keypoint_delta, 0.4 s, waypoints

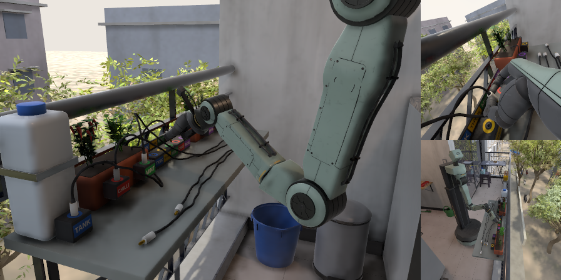R -138 297 1051, -77 60 22, 26 -1 96, 0, tips 21 42 128, 25 68 131, 8 53 76, -14 51 68. Base. Camera 371, 0 28 96, 100 0 0

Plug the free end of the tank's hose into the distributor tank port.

R507520488477450523481453522t504517491i504482489m500500500r500500500
